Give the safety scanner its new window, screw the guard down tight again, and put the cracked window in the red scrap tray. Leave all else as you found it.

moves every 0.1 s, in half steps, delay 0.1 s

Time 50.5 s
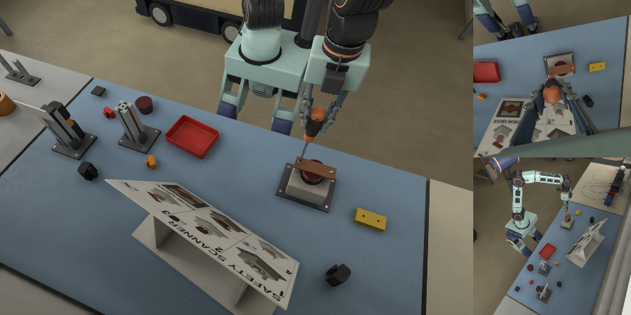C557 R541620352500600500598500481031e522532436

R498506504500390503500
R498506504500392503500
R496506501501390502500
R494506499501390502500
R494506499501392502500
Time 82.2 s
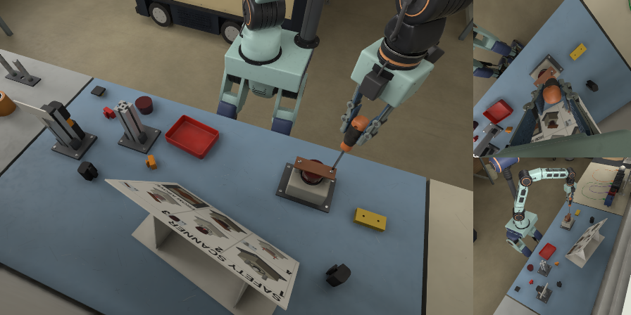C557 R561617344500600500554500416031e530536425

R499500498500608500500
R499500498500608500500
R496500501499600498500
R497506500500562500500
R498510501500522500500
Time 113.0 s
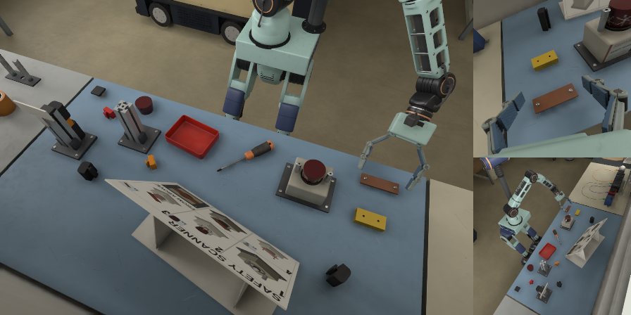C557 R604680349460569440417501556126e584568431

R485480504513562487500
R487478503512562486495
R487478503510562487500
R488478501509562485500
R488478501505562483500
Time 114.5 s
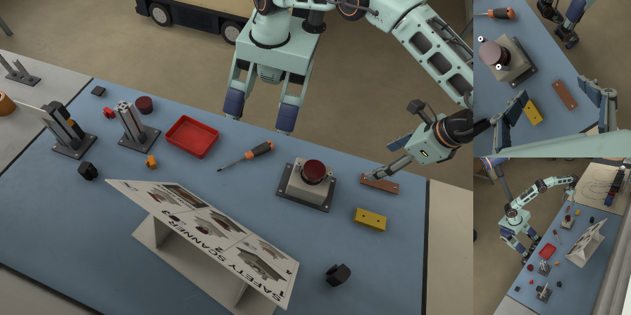C557 R595661351476594523571501570110e567581409

R477484500495564497500
R474486500499564498500
R472488499503564500495
R468492498506564501500
R466494499510562500500
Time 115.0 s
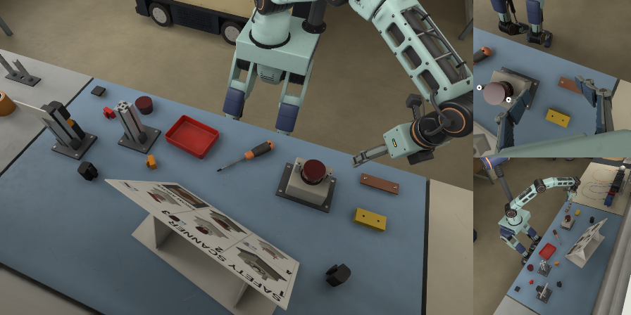C557 R588657351495595530599500517103e557573409

R463496498514562499500
R460498498516562498496
R459500499516560495500
R458500498516560495500
R458500498515560493500
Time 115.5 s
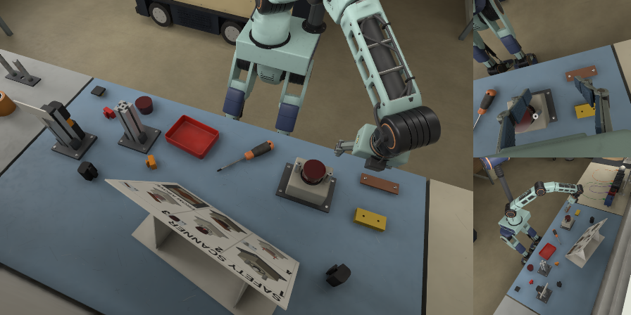C557 R577656351518590539591500459099e546572406

R460500498514562489495
R460498498513562487500
R459498497512560486500
R459498497509560485500
R458498498509562485496
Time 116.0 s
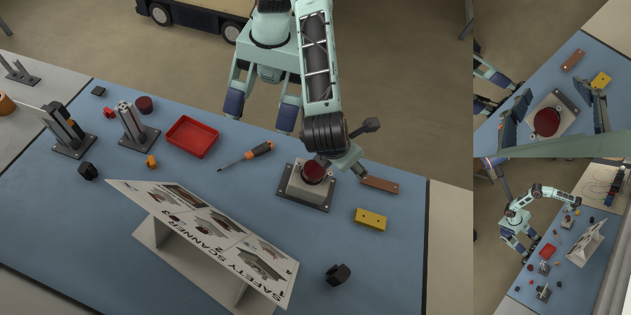C557 R567656350548582531554500416094e531565408

R459498497506562485500
R459500494505562483500
R458500495502560483500
R458500495499560483496
R462498497498554484500
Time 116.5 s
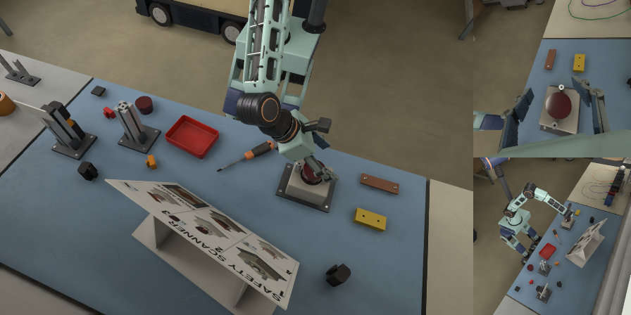C557 R555656348570571498497500400088e518555418

R468498498497548487500
R475500497498536491500
R483500498499522496500
R492500499499512498500
hold
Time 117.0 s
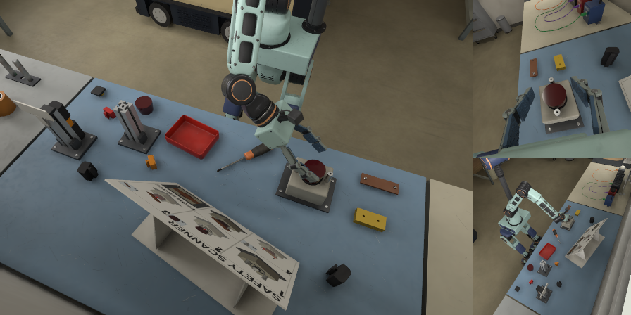C557 R548656348571564472463500407086e512548427

hold
hold
hold
R503514500
R506530501
R506540501
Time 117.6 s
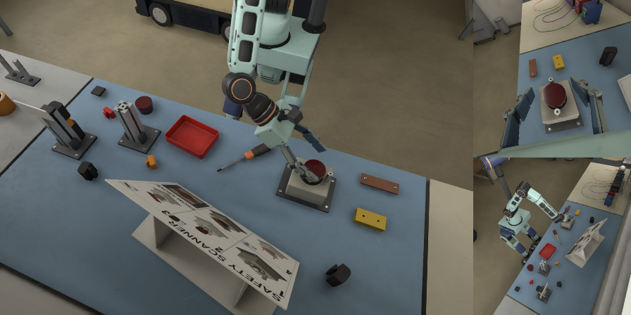C557 R548657348571564471462500407086e512548428

R503540500
R500536500
R500528500
R500514500
R500504500
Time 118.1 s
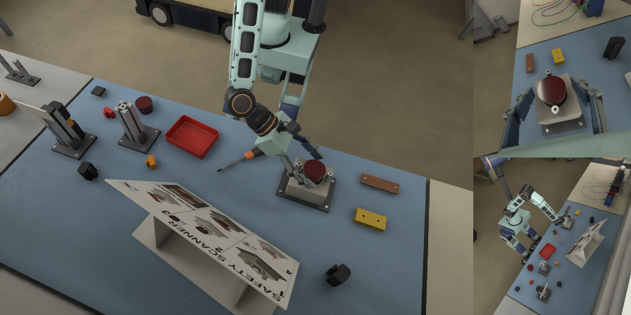C557 R549666348571564471463500407086e510553422

hold
R500500500500500500460
R500500500500500500460
R500500500500500500460
R500500500500500500460
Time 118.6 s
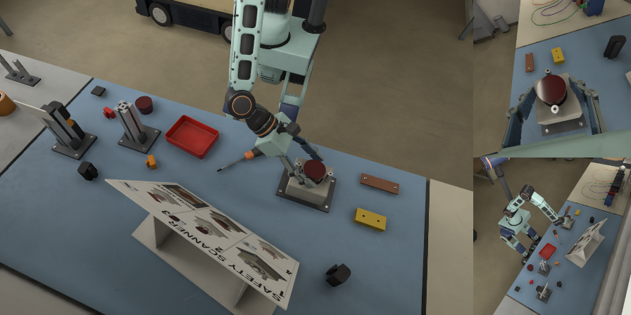C557 R549667348571564471463500407072e510553422

R500500500500500500460
R500500500500500500490
R500500500500500500490
R500500500500500500490
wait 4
R500482500
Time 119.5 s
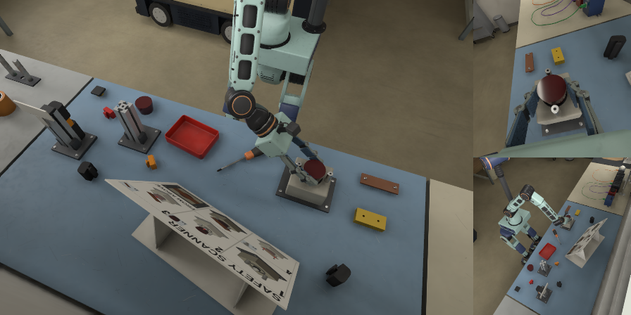C557 R549667348571564471463500407058e510553422

R498464501
R497456502
R494456505502502499500
R479462512502508499500
R459468519500516500500
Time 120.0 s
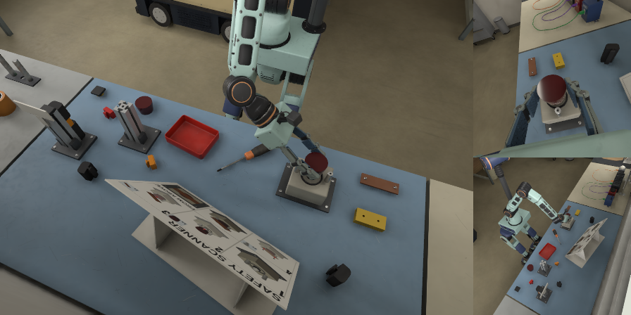C557 R548657349570564470461500408058e512548427

R434480532500524500500
R417494543500528500500
R407500547499532498500
R406502549502534499500
R406504549503534500500
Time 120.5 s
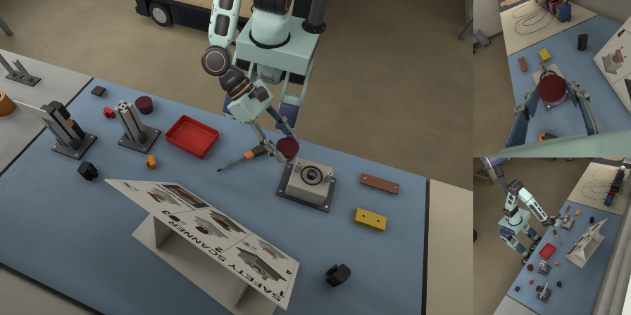C557 R527654359561564453439500421058e509541440

R406508549501534502500
R409512549500532500500
R407516550500534500500
R409520549500532500500
R410524548501532502500
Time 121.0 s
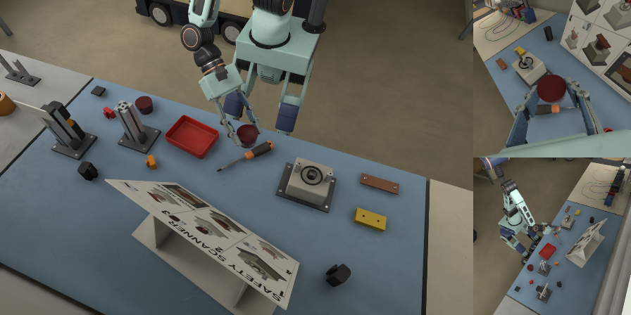C557 R502657373543564436417500445058e505537450

R409528549503532500500e478506502
R410530550502532499500
R413532548500530500500
R413532548501530502500
R415532547501530502500
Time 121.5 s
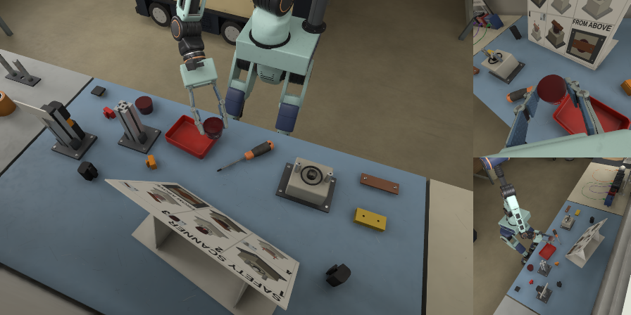C557 R477665386522564426404500471058e497540451

R424528542500528500500
R442522533500520500500
R459514522501514502500
R479508512
hold
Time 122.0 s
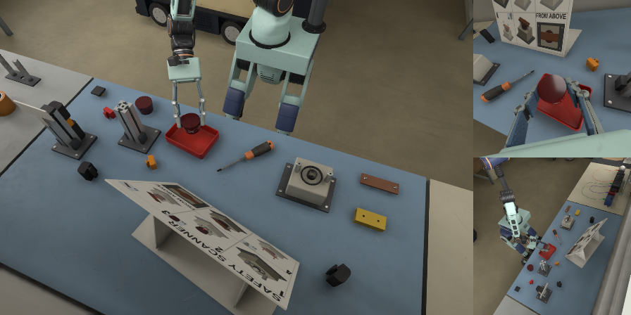C557 R461671396508564424400500490058e488544451

hold
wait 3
R502498499
hold
hold
hold
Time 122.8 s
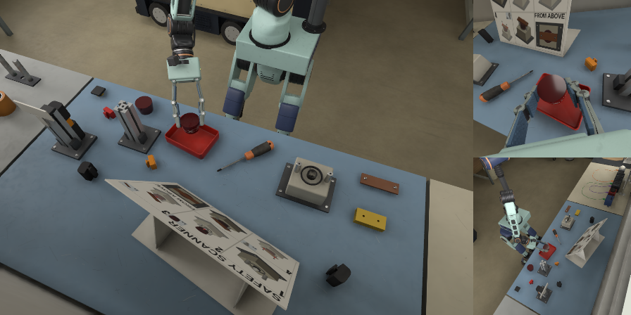C557 R461671396507564424400500490058e488544451

R499516498
R495530497
R495540497
R496542498500502500500
R499538498
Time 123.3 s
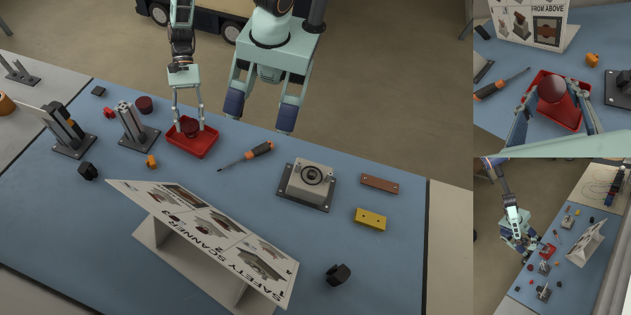C557 R460677395508564424401500490058e484548447

R500530500
R500522500
R500514500
R500506500
hold
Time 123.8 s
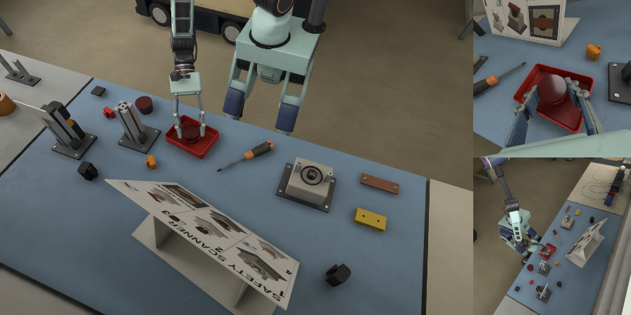C557 R460684395507564424400500491058e478554443

hold
R500502500
R500504500
R500504500
R500504500
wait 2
R500506500502500499511
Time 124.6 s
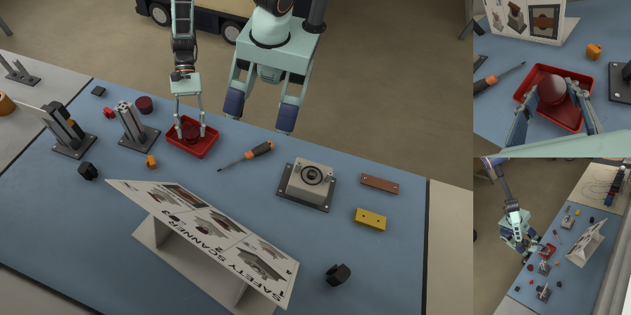C557 R460684395507564424400500491058e478554443

hold
hold
hold
R500486500
R498466501
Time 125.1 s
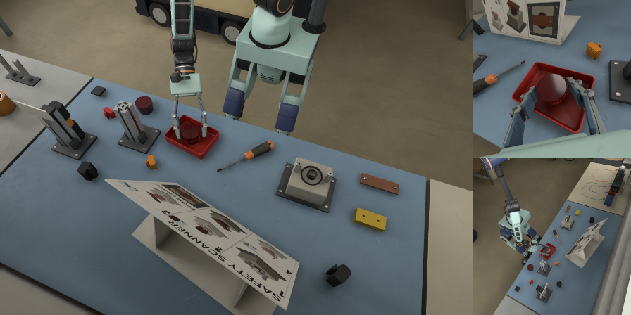C557 R460685395507565424400500491069e478555443

R493450511
R479440524
R459442542500500500503
R440450560
R430462570
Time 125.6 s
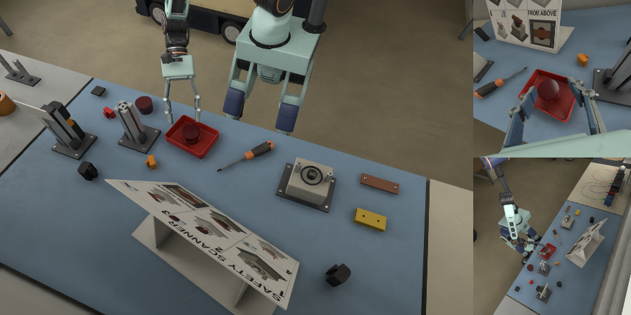C557 R454671402507565424400500491072e485545451

R426466574
R423470573499500498503
R422478572
R419488571500500500504
R416494568
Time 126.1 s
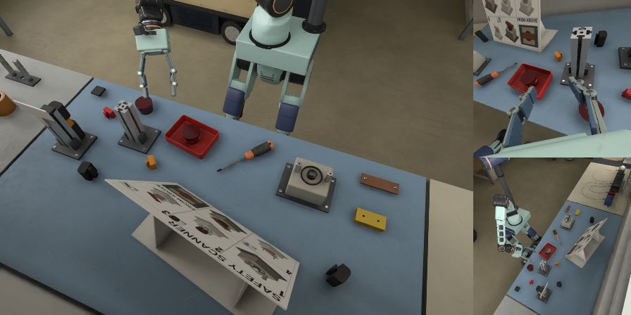C557 R433663422507564424400501491077e479546460

R421514555498500501504
R431542532
R451554508
R475548491
R494532487
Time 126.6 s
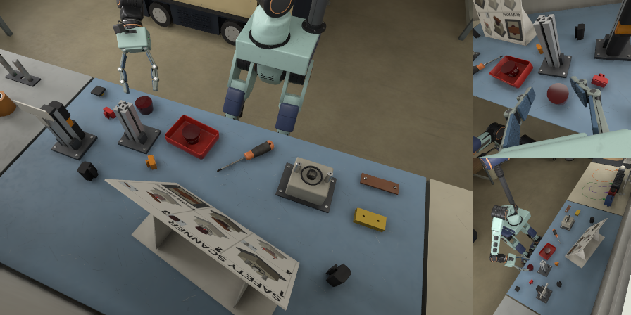C557 R416671432508564424400501490083e464558463

hold
R500502497
hold
hold
R500514497
R499530493e487520487
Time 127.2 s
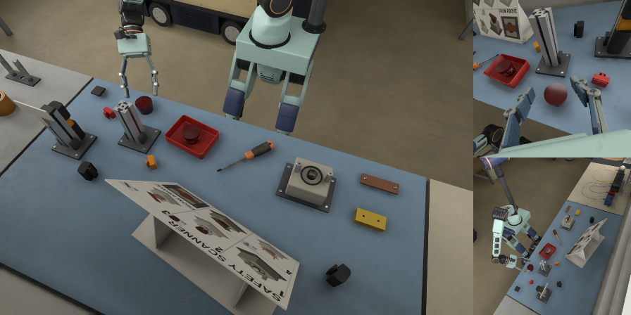C557 R416673430507564424400500491083e462560462

R499542493
R499544496
R497538500
R499528498
R502516499
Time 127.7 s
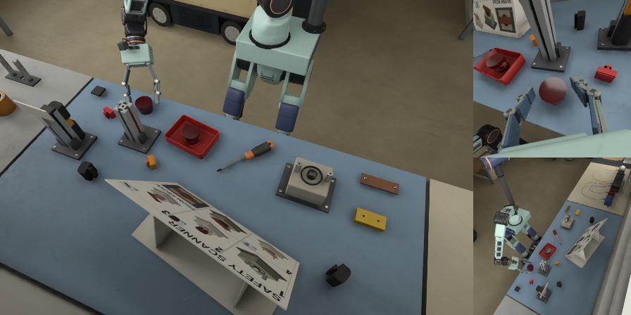C557 R415683429507564424400500491083e457567460

hold
hold
hold
R500500500500500500460
R500500500500500500460
R500500500500500500460
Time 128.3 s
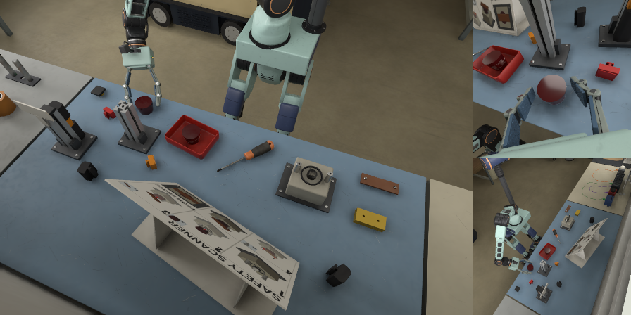C557 R415685429507564424400500491082e456568460

R500500500500500500460
R500500500500500500460
R500500500500500500490
R500500500500500500490
R500500500500500500490
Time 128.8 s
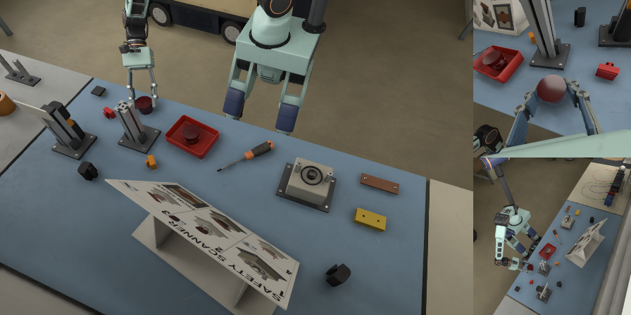C557 R415685429507564424400500491057e456568460

R500488500
R500468500
R508446497
R520432487502496499500
R537428476502490499500
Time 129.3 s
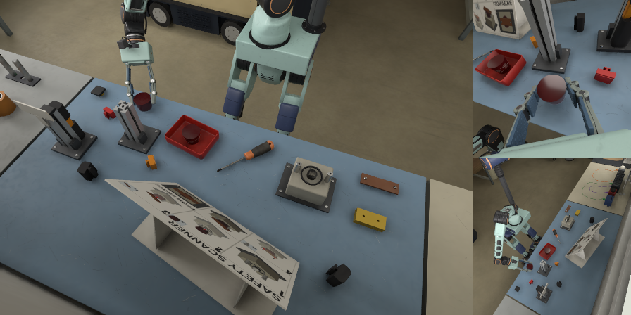C557 R416679429507564424400500491057e460564460

R557430463500486500500
R569434456499484498500
R577432452499482498500
R577436452499480498500
R580440450499480498500
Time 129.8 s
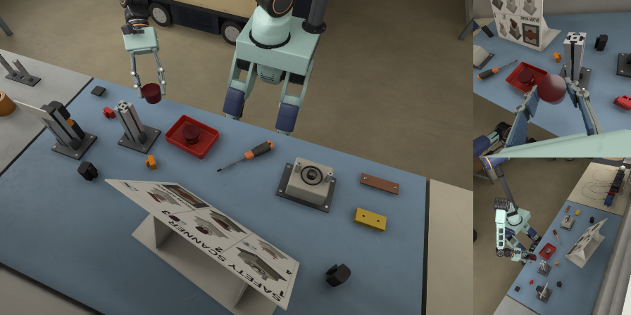C557 R431660418516565425402500479057e477548459

R582450449500480500500
R586456448500478500500
R589464445499478498500
R592472443499478498500
R594482444499478498500
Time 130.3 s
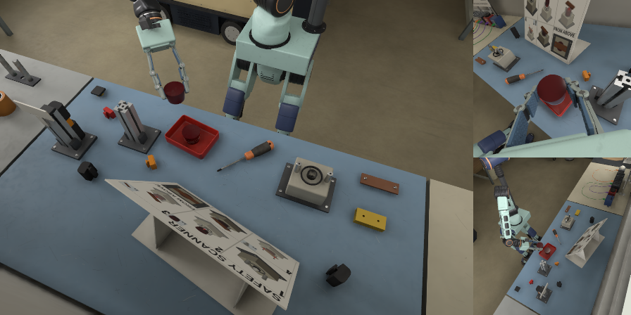C557 R454647404529565430408500461057e494538460

R594488444500478500500
R595494443500478500500
R595498443500476500500
R594500444499478498500
R595500443499478498500
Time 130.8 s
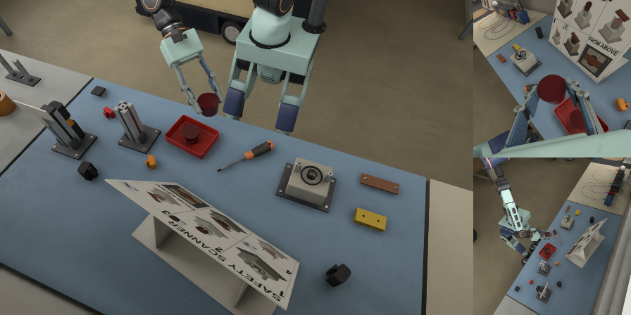C557 R480644389544565438418500443057e504535459

R595500443500478500500
R594504444500478500500
R594506444499478498500
R594510444499478498500
R594512444500478500500
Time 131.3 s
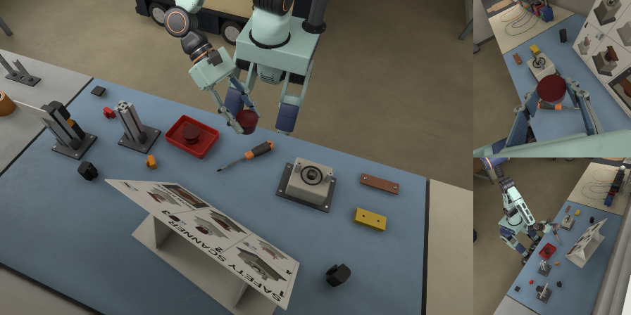C557 R506645373556565448432501427057e508536453

R595516446498478501500
R593520447497478500500
R592522445499478498500e513524442
R588524446500480500500
R586526448498480501500
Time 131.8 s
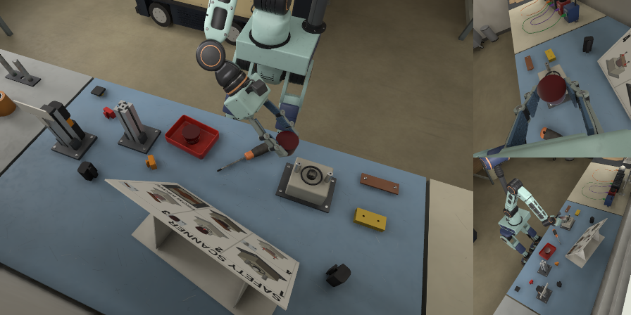C557 R532650358566564462450501414057e511541440

R571524457497484500500
R551518470499488498500
R530510484
R511504494500498500500
hold
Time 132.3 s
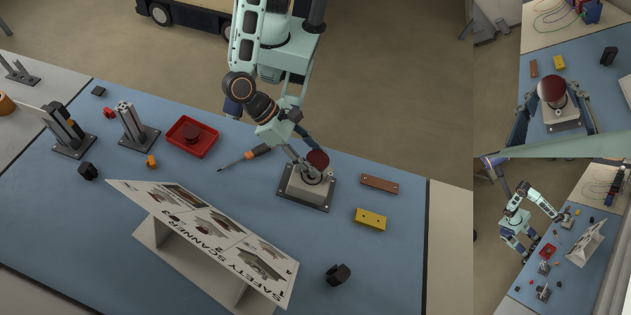C557 R549655348571564471462501408057e514547428

hold
hold
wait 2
R497500500
hold
hold
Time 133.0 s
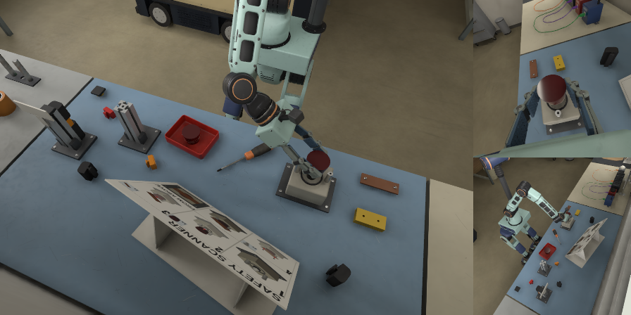C557 R549655348571564472462501407057e514547428

hold
R502514503
R504530505
R504540502
R501540502
R500530500
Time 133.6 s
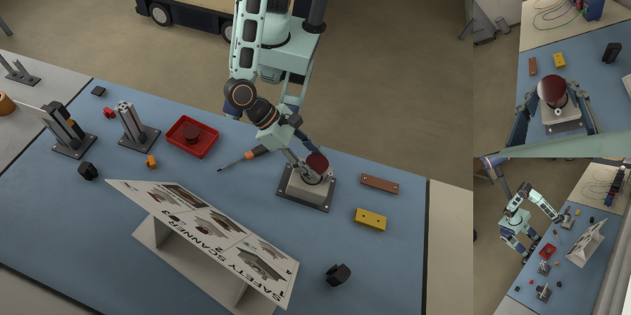C557 R549661348571564472462501407057e512550425

R500522500
R499518498
R500516500
hold
R498504501
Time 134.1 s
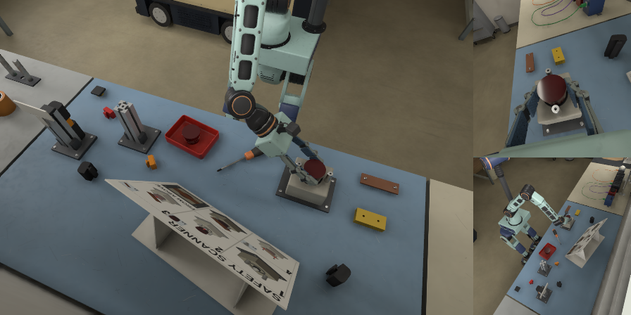C557 R549667348571564471462501407057e511553422

hold
hold
R500504500500500500524
hold
hold
hold
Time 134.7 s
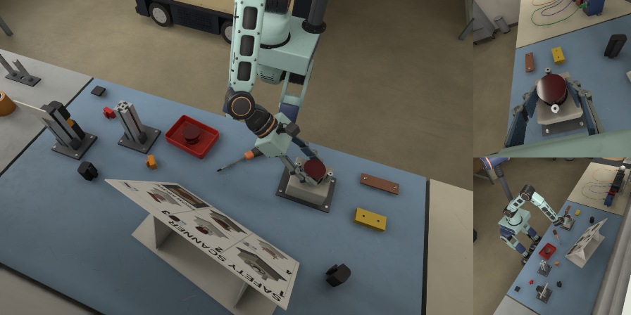C557 R549668348571564471462500407069e511553421

hold
hold
R500488500501500502500
R500468503501498502500
R502456506502488506500
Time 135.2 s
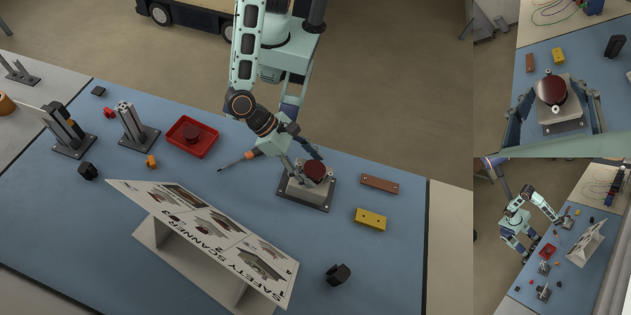C557 R549666348571565472462501407081e511553422

R507458509504474515503
R511468514505460522504
R512478519504452528500
R510482520503446530503
R512484521502444532500
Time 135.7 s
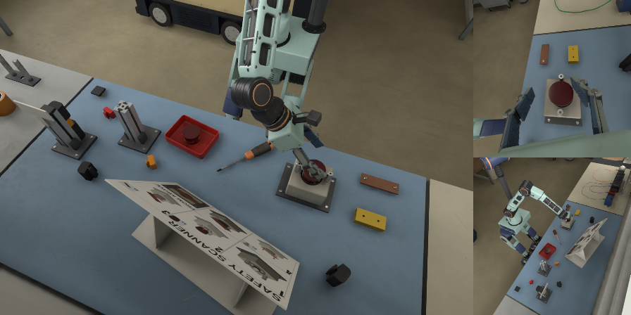C557 R551657352563577496494499400087e518549424

R510486520496446531500
R512484519492444529500
R515482519491444527505
R515486516490442523500
R517488515488442520500
